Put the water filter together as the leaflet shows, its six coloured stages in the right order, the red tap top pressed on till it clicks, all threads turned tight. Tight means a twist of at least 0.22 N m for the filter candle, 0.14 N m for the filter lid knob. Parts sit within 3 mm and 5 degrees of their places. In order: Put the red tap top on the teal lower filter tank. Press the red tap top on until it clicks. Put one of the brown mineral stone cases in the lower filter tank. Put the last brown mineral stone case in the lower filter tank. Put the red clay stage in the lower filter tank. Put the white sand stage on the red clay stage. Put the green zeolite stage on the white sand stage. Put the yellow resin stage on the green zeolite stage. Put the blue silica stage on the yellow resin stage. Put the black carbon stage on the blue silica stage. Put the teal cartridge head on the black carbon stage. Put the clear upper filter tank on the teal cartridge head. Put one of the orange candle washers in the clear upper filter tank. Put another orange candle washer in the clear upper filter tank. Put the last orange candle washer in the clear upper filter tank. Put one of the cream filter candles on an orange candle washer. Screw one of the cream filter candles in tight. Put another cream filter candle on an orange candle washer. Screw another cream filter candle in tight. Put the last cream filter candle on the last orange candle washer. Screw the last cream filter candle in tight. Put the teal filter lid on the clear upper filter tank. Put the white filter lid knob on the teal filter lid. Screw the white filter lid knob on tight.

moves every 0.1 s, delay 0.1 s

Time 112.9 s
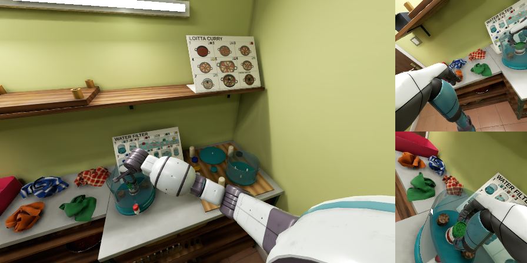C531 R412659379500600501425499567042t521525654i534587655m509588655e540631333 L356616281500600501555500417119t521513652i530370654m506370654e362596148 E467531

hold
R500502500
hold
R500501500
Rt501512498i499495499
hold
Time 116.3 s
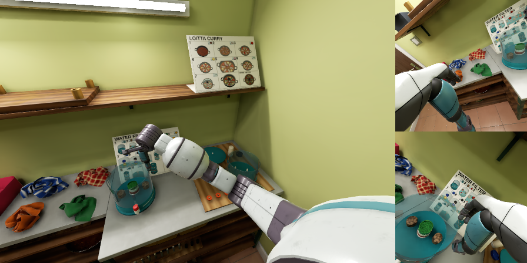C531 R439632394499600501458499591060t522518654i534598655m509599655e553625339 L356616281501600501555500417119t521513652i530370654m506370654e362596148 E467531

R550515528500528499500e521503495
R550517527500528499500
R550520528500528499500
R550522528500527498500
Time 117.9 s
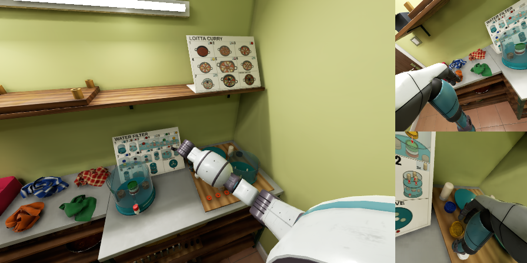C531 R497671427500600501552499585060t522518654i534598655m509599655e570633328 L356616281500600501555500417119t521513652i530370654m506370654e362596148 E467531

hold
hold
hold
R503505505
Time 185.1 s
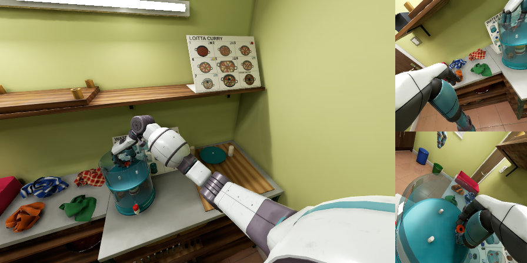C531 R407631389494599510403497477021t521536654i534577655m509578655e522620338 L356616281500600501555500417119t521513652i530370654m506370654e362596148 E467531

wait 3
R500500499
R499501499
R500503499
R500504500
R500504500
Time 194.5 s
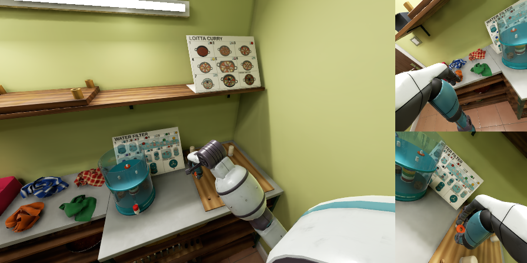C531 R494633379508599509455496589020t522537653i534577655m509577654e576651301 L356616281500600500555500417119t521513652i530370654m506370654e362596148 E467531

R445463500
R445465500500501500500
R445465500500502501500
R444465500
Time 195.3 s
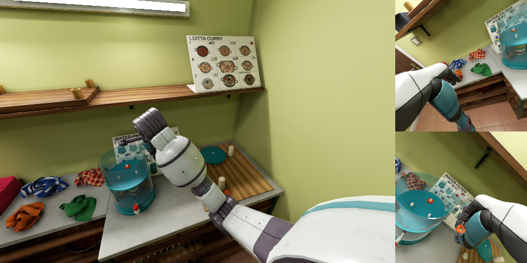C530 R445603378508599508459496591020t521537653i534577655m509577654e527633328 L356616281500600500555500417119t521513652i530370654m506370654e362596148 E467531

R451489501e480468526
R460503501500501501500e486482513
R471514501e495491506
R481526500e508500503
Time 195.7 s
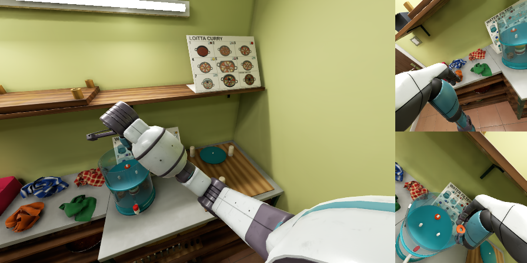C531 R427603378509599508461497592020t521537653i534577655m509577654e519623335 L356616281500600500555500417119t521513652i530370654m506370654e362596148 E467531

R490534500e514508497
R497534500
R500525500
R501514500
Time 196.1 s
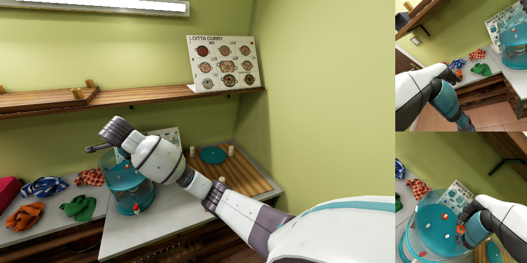C531 R424615378508599508460496592020t521537653i534577655m509577654e523627333 L356616281500600501555500417119t521513652i530370654m506370654e362596148 E467531

hold
hold
hold
hold
R500500500
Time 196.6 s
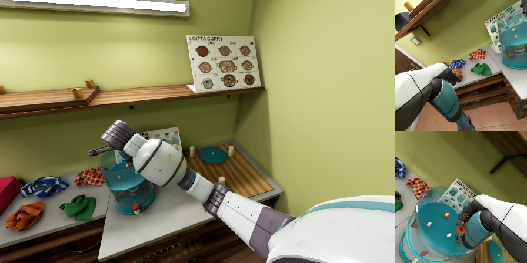C531 R424617378508599508460496592020t521537653i534577655m509577654e524628332 L356616281501600501555500417119t521513652i530370654m506370654e362596148 E467531

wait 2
R499509500
R499518501
R499525501
R499526501
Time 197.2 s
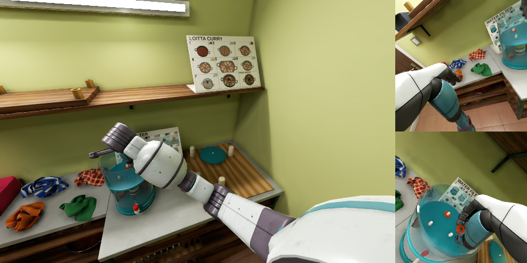C531 R423622378508599508460496592020t521537653i534577655m509577654e526630330 L356616281501600500555500417119t521513652i530370654m506370654e362596148 E467531

R499522500
R500516499
R500508500
hold
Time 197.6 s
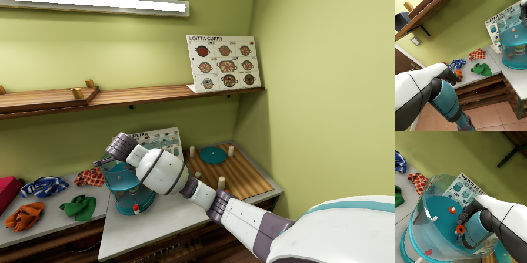C531 R423631378508599508460496592020t521537653i534577655m509577654e528633328 L356616281500600501555500417119t521513652i530370654m506370654e362596148 E467531

hold
hold
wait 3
R500501500
R500502499
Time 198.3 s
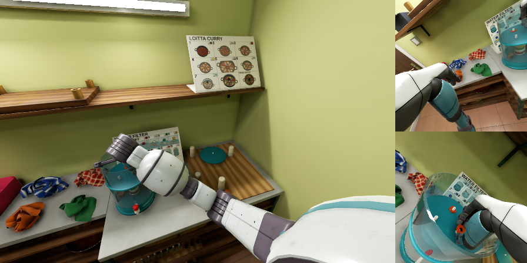C531 R423631379508599508460496592020t521537653i534577655m509577654e528633328 L356616281500600501555500417119t521513652i530370654m506370654e362596148 E467531

R500503499
R500503500
R500503500
R500504500
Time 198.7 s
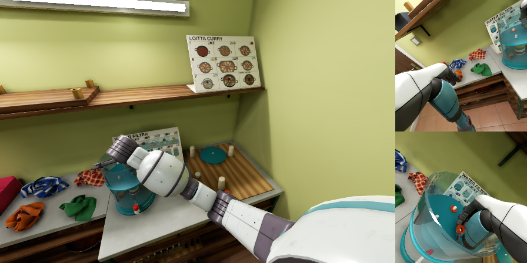C531 R423632378508599508460496592020t521537653i534577655m509577654e529634328 L356616281500600501555500417119t521513652i530370654m506370654e362596148 E467531

hold
hold
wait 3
Rt501506499i500496499m500497499
R500501500t501500500i500499500m500499500
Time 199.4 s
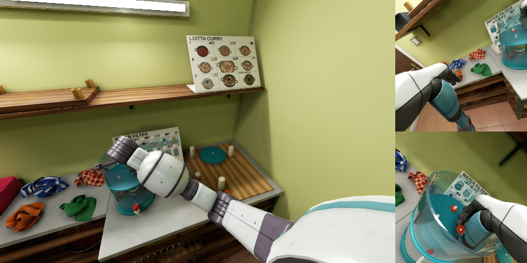C531 R423633378508599508460496592020t521536653i534577655m509577654e529634327 L356616281501600501555500417119t521513652i530370654m506370654e362596148 E467531

Rt500499500i500501500m500501500
hold
Rt500499500i500501500m500501500
Ri500502500m500502500
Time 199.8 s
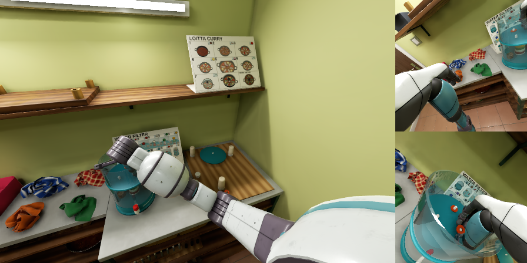C530 R423633378508599508460496592023t521535653i534578655m509578655e529634327 L356616281501600501555500417119t521513652i530370654m506370654e362596148 E467531

R500498500t500495500i499506500m500506500
R500494500t500490500i499512499m500511500
R500484500t500490500e497493507
R500475500t500496500i500506500m500505500e494489510
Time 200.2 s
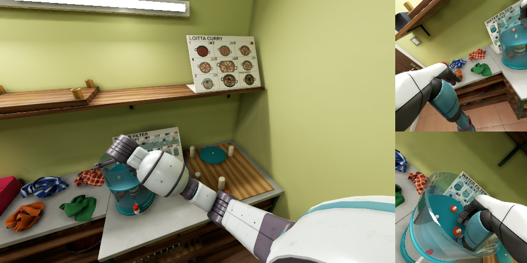C531 R423630378508599508460496592041t521526653i533589654m509588655e528633328 L356616281501600501555500417119t521513652i530370654m506370654e362596148 E467531

R500463500i500501500e488484512
R501455500e485481514
R505454502500501500500t500501500
R511462504500502500500
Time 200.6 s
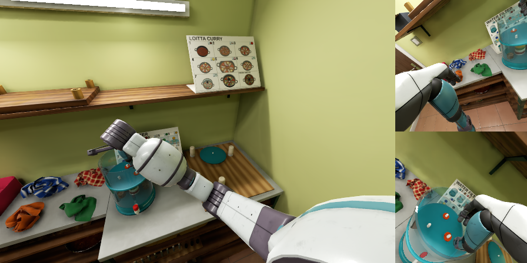C531 R424612379508599508461495592043t521526653i533590654m509589655e523625334 L356616281500600501555500417119t521513652i530370654m506370654e362596148 E467531

R520471508500504500500
R530480512499505501500
R543494515499508501500
R553504516499512502500
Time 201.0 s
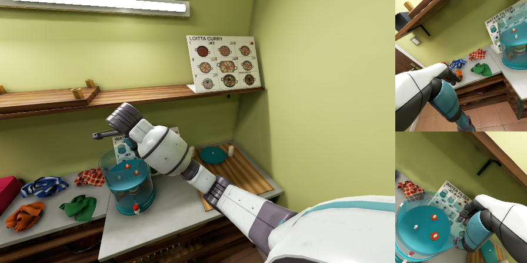C531 R437603383507600507469496595042t521527653i533590654m509589655e528624337 L356616281501600501555500417119t521513652i530370654m506370654e362596148 E467531

R558513516499514502500e544512498
R560519515499515502500e554509499
R561523513500516503500e557510494
R561526510500517503500e552514486
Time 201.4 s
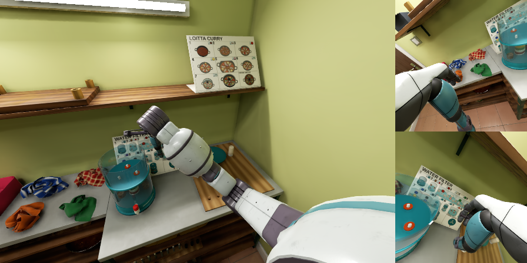C531 R463610390503600505491495599042t521527653i533590654m509589655e550629335 L356616281501600501555500417119t521513652i530370654m506370654e362596148 E467531

R560528506500517502500e547517479
R559528504500517502500e544517476
R558527502500518503500e543516473
R558529499500518503500e542515470
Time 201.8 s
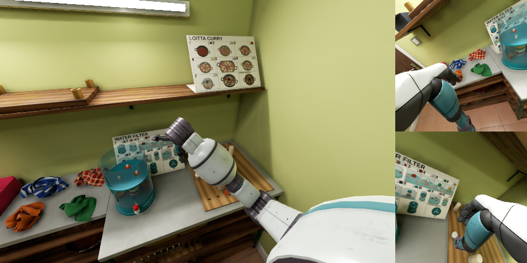C531 R489622392498600504517496598042t521527653i533590654m509589655e571636325 L356616281501600501555500417119t521513652i530370654m506370654e362596148 E467531

R559528497501517502500
R559530495501516502500
R557530492501516502500
R556531490501515501500
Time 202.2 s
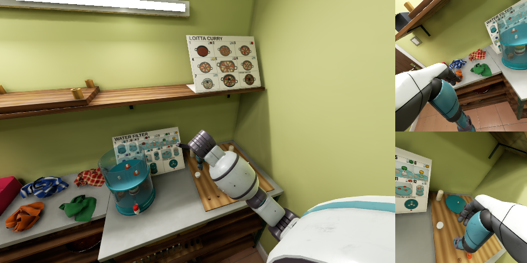C531 R514635390495600507541496591042t521527653i533590654m509589655e589642309 L356616281501600501555500417119t521513652i530370654m506370654e362596148 E467531

R555534488501513501500e539507455
R552535487501511501500e538505453
R545535487501509501500e531504455
R536534489501507500500e523503460
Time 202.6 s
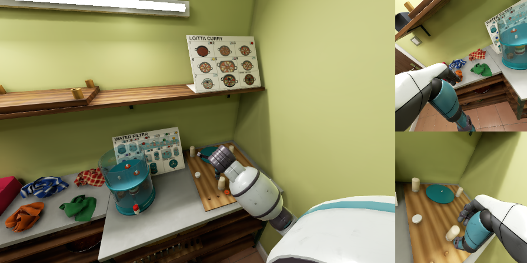C531 R537649385493599509556496583042t521527653i533590654m509589655e605645289 L356616281501600501555500417119t521513652i530370654m506370654e362596148 E467531

R523528493501505500500e514502471
R511521497
R504512499
R501504499
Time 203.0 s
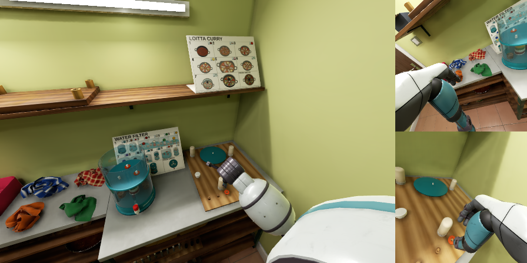C531 R543659383493599510559496580042t521527653i533590654m509589655e609646280 L356616281501600501555500417119t521513652i530370654m506370654e362596148 E467531

hold
hold
hold
hold
Re493504498
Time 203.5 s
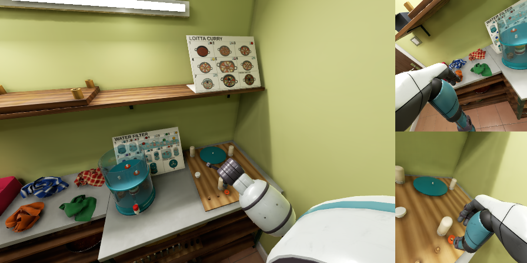C531 R543659383494599510559496580042t521527653i533590654m509589655e609646280 L356616281500600501555500417119t521513652i530370654m506370654e362596148 E467531

Re482512491
Re472519486
R499500500e470519485
Re470517486
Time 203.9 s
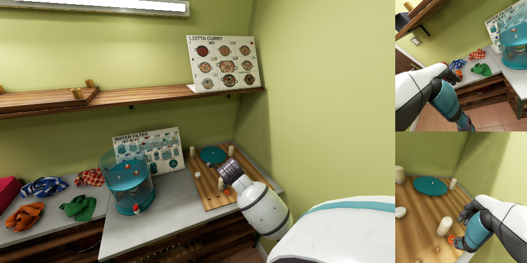C531 R544659383493599510559496580042t521527653i533590654m509589655e600652274 L356616280501600500555500417119t521513652i530370654m506370654e362596148 E467531

Re469515487
Re468515486
Re467514487
R500500500e467512488
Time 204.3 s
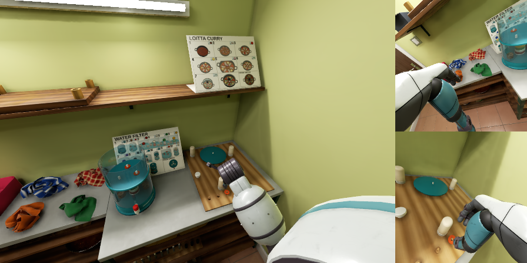C531 R544659383493599510559496580042t521527653i533590654m509589655e586659268 L356616281501600500555500417119t521513652i530370654m506370654e362596148 E467531

Re475508491
hold
hold
hold
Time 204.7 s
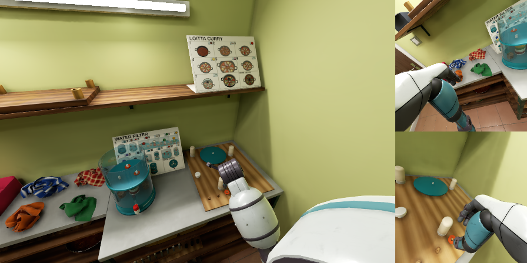C531 R544659383494599510559496580042t521527653i533590654m509589655e579661266 L356616281501600501555500417119t521513652i530370654m506370654e362596148 E467531

hold
hold
R500500499
R501501499
hold
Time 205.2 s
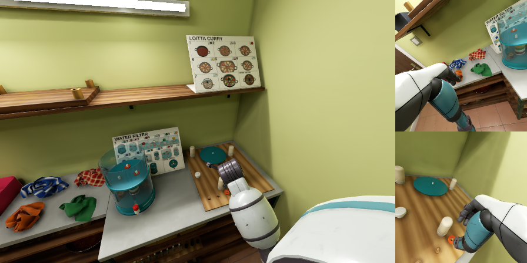C531 R544659383494599510559496580042t521527653i533590654m509589655e580661266 L356616281501600501555500417119t521513652i530370654m506370654e362596148 E467531

R501500500
hold
hold
hold
R500513500
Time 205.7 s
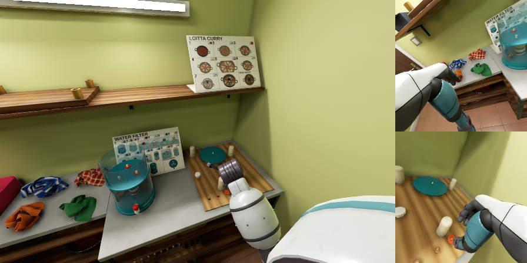C531 R544659383494599510559496580042t521527653i533590654m509589655e580661266 L356616281501600501555500417119t521513652i530370654m506370654e362596148 E467531

R500527500
R500537500
R500540500500500500500e502501483
R500535500
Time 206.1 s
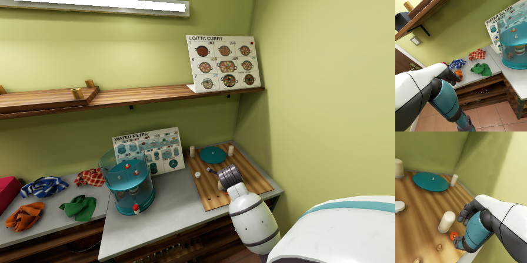C531 R544671383494599510559496580042t521527653i533590654m509589655e580662259 L356616281501600501555500417119t521513652i530370654m506370654e362596148 E467531

R501525500
R500512500
hold
R500500500
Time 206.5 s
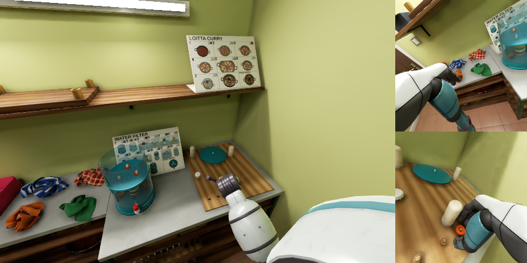C531 R544680383494599510559496580042t521527653i533590654m509589655e580662256 L356616281500600501555500417119t521513652i530370654m506370654e362596148 E467531

hold
hold
Rt500503500i500497500m500496500
Rt500505500i500496500m500495500
Ri500496500m500495500
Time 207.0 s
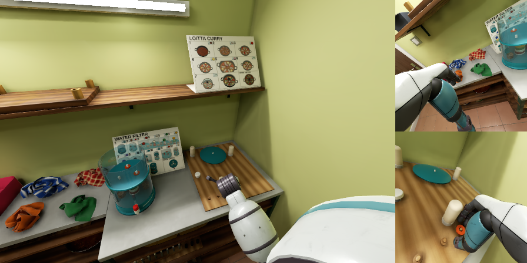C531 R544680383494599510559496580037t521529653i533587654m509586655e580662256 L356616281500600501555500417119t521513652i530370654m506370654e362596148 E467531

Rt500504500i500496500m500495500
Rt500504500i501496500m500495500
Ri501496500m500495500
Rt500504500i500496500m500495500
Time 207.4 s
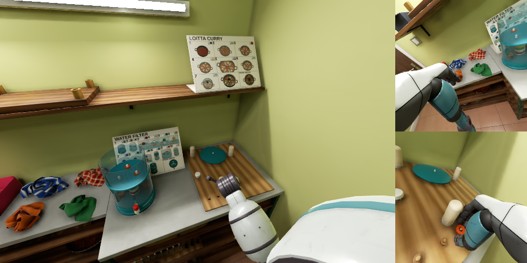C531 R544680383494599510559496580027t522534653i534582654m509580655e580662256 L356616281501600501555500417119t521513652i530370654m506370654e362596148 E467531

Rt500504500i500496500m500495500
Rt500499500i500496500m500499500
Ri500495500
Ri500495500
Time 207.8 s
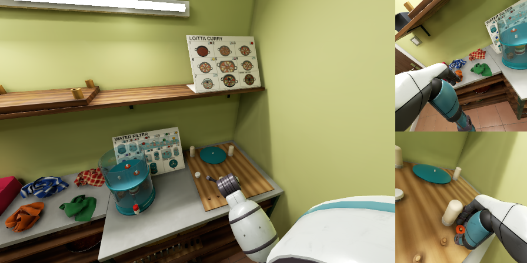C531 R544680383494599510559496580024t522533653i534577655m509578655e580662256 L356616281500600501555500417119t521513652i530370654m506370654e362596148 E467531

R500499500i500495500
R500496500t500504499i500500499m500498499
R500491500t501508498i499499499m500496498
R500483500i499500499m500497499
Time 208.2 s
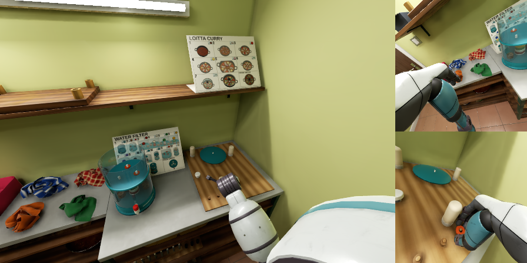C531 R544678383494599510559496580022t522534653i534576654m509578654e580662257 L356616281501600501555500417119t521513652i530370654m506370654e362596148 E467531

R500476500t500506499i499498500
R498465500t500507499m499496499e500498518
R495455500t500507499i500496499e499497525
R487449500500497499500t500508498m500495498
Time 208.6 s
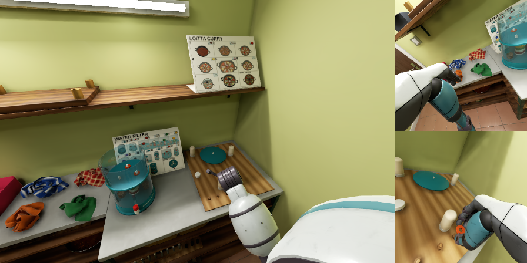C531 R543664383494599510559495580021t522535653i534576655m509577655e579661263 L356616281500600501555500417119t521513652i530370654m506370654e362596148 E467531

R476448499499494500500t500509498i499496498m500495498
R465451497499490500500t501510498i499496499m500494498
R457454496499487500500t501511498e485495540
R452459496499485500500e483493539
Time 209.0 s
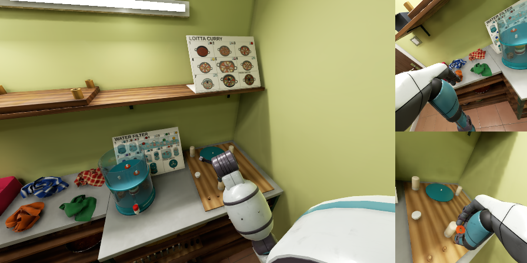C531 R529642382493599509548495588020t521536653i534576654m509577655e574660279 L356616281500600500555500417119t521513652i530370654m506370654e362596148 E467531

R448464497500483500500e479493537
R445467496500481500500i499495498e477492535
R443473495499479501500
R442473496499477501500
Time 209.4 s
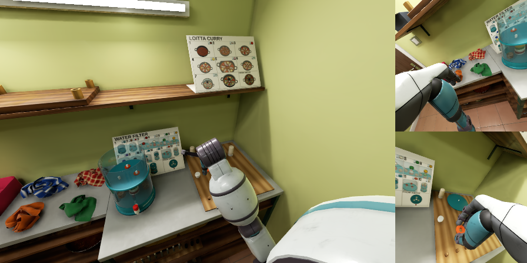C531 R506628379492599507522495597020t521536653i534575654m509577655e564656294 L356616281500600500555500417119t521513652i530370654m506370654e362596148 E467531

R441475496499475501500
R441476496500474501500
R441476496500474501500
R440476496499474501500
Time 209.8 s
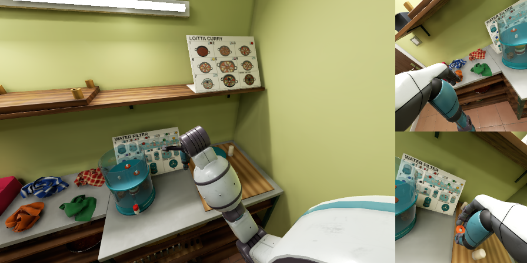C531 R480617377491600503485496599020t521536653i534575654m509577655e551651307 L356616281500600500555500417119t521513652i530370654m506370654e362596148 E467531

R440476495499474502500
R439476495500475502500
R439476494500475501500
R438477494500475501500e476473532
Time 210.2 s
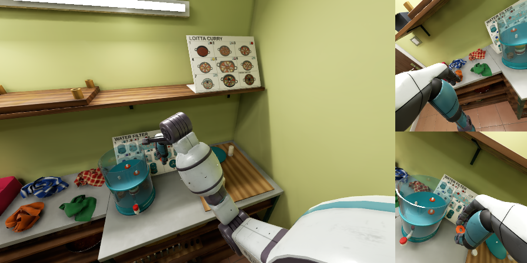C531 R454607374491600499449496586020t521536653i534575654m509577655e535642318 L356616281500600500555500417119t521513652i530370654m506370654e362596148 E467531

R439479495499476502500e480470533
R439482496499477502500e477471528
R438486495499478502500e477471525
R441493495500480502500e478475519
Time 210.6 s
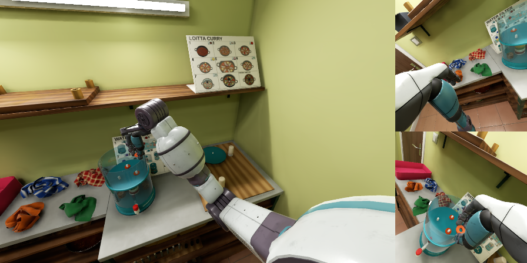C531 R428599372492600495423497563020t521536653i534575654m509577655e525629332 L356616281500600500555500417119t521513652i530370654m506370654e362596148 E467531

R446502496500483502500e486478517
R456513496499488502500e491487509
R469520498499492502500
R480530499500495502500
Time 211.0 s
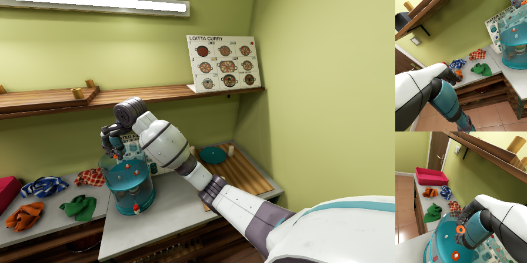C531 R409603370493600493412497547020t521536653i534575654m509577655e520622336 L356616281500600500555500417119t521513652i530370654m506370654e362596148 E467531

R488536499
R495533499
R498524500500500501500t500509498i499497500
R500512500t500507498i500498500m500495498
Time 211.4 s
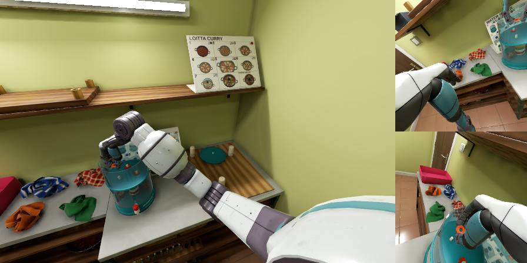C531 R406616370492599493411496545020t521536653i533576654m509577655e522628332 L356616281500600501555500417119t521513652i530370654m506370654e362596148 E467531

R500504500
hold
hold
hold
hold
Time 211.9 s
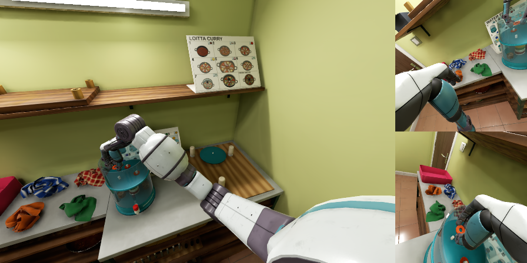C531 R406617370492599493411496545020t521536653i534576655m509577655e522628331 L356616281501600501555500417119t521513652i530370654m506370654e362596148 E467531

hold
R500509500
R499519500
R499526500
R498525500
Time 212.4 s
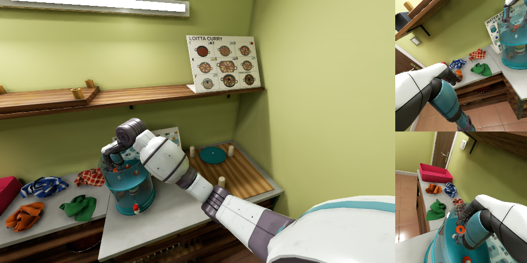C531 R406624370492599493411496545020t521536653i534576655m509577655e524631329 L356616281501600500555500417119t521513652i530370654m506370654e362596148 E467531

R499521500
R500516500
R500508501
R500503501
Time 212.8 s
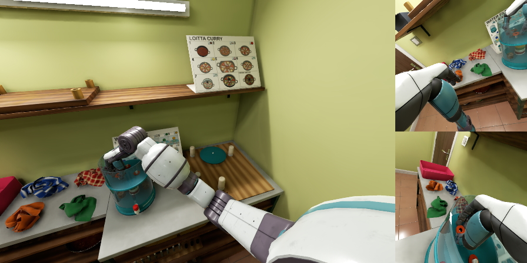C531 R405631370492599493411496545020t521536653i534576655m509577655e526633327 L356616281500600501555500417119t521513652i530370654m506370654e362596148 E467531

hold
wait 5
R501501500
R501502500
R500503500
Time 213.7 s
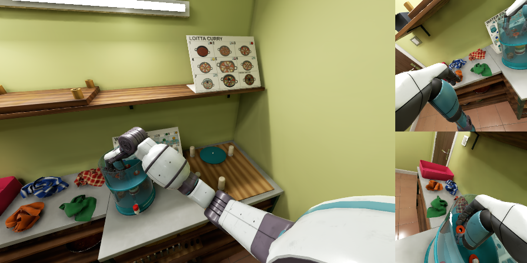C531 R405631370492599493411496545020t521536653i534576655m509577655e526634327 L356616281501600501555500417119t521513652i530370654m506370654e362596148 E467531

R500504500
R500504499
hold
R500503500t500509498i499496499
